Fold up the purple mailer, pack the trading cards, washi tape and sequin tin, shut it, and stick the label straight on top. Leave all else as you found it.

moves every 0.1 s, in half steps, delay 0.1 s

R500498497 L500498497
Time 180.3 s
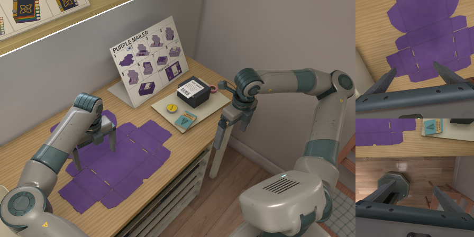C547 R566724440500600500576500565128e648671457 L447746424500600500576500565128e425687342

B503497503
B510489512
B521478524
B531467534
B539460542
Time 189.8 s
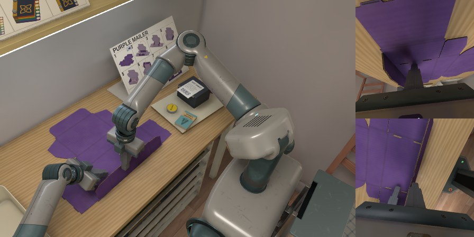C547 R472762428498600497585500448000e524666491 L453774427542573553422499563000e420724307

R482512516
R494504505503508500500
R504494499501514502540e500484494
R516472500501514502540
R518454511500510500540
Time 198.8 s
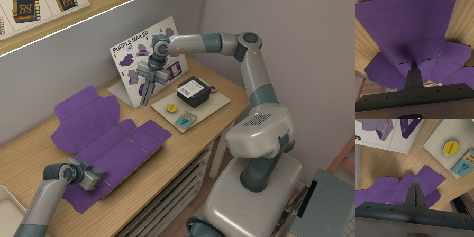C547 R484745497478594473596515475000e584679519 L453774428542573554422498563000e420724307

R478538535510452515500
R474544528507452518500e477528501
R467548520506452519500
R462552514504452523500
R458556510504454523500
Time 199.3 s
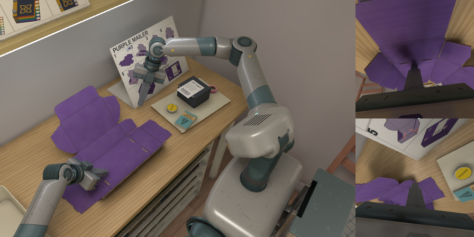C547 R479754504476593470596528511000e579686520 L453774428542573554422499563000e420724307

R456558507504454526500
R457558502504454526500
R459558498502456527500
R462556490501458528500
R467554486501460528500
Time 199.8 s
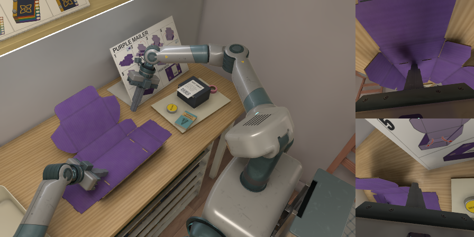C547 R471764504472589465584541536000e575693520 L453774428542573554422499563000e420724307

R474544482498466525500
R480534483500472521500
R487522488499482514500
hold
hold
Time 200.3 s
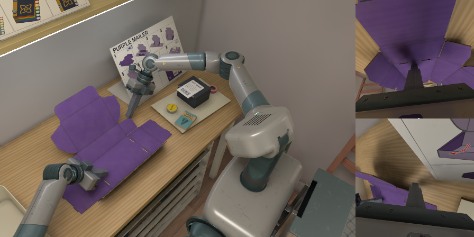C547 R467771502467584458568552551000e573702519 L453774428542573554422499563000e420724307

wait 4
R499500498
hold
R497500497
hold
hold
hold
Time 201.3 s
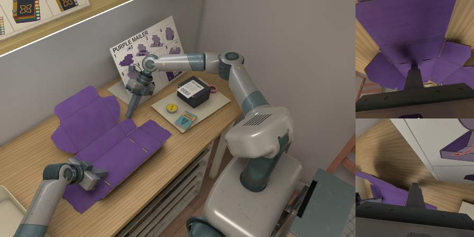C547 R467772502466584458567553552000e573703519 L453774428542573554422498563000e420724307

hold
R498502491501494504500
R496504480502486511500
R500508463506476519500
R508508448507472523500e524512503
R530504434508476522500
R549498426513484518500
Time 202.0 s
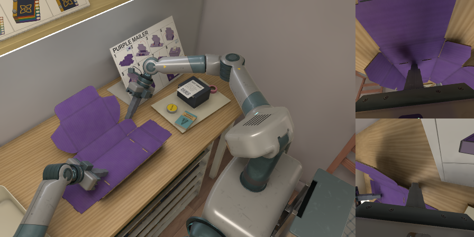C547 R467773497463582456556557560000e576705520 L453774428542573554422499563000e420724307

R547486420522492510500
R534470420531498505500
R513466414539502496500
R494472410543504489500
R472490413542506485500
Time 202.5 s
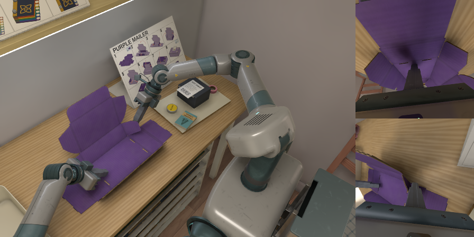C547 R474769482461587469550548572000e580697521 L453774428542573554422498563000e420724307

R457506423539506484500e373450475
R450518442529504488500
R448524461522504492500
R449524478
R460522484509502498500
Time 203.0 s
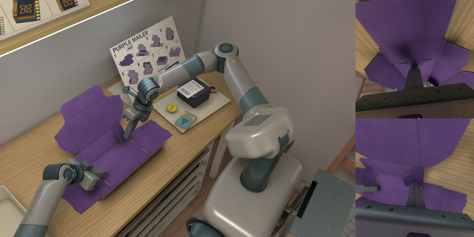C547 R467770470468594489556528578000e562691517 L453774428542573554422498563000e420724307

R495512478502500499500
R533502471496500495500
R579496469485500489500
R611496476477500483500
R630498504475500480500
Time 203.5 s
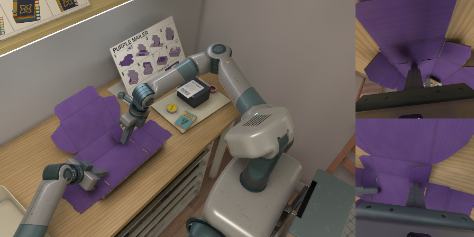C547 R467772465471595490557526578000e558692516 L453774428542573554422499563000e420724307

R637502533477498480500e619502527
R641502556487498482500
R640502561497500487500
R643502538502500490500
R640502503
